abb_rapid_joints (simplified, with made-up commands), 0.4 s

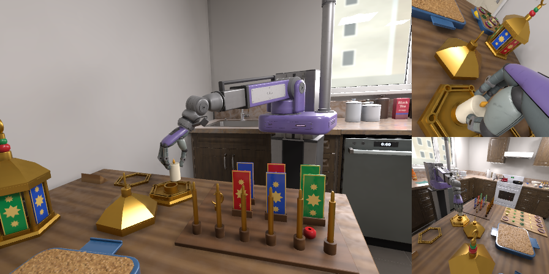R joints 12 86 100 -10 -50 17, 723 -156 966, 0 0 -100, 90 -43 0, 32, tips 16 23 122, 21 69 123, 4 70 123, -12 64 120, -28 65 108. Torso joints 711. Base. Camera 1231 412 1200, -76 -62 -19, -62 78 -6
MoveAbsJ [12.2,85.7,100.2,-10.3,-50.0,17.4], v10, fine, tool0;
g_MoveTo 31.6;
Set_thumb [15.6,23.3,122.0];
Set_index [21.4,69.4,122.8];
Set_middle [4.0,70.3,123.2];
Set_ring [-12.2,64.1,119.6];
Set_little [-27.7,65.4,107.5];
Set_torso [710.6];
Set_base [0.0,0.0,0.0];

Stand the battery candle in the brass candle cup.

MoveAbsJ [13.7,85.3,114.8,-8.1,-48.7,13.3], v150, fine, tool0;
g_MoveTo 16.6;
Set_thumb [14.6,33.3,119.0];
Set_index [21.1,63.2,121.8];
Set_middle [4.3,65.0,121.4];
Set_ring [-12.3,64.9,119.6];
Set_little [-27.6,65.3,107.5];
Set_base [0.1,0.1,0.0];
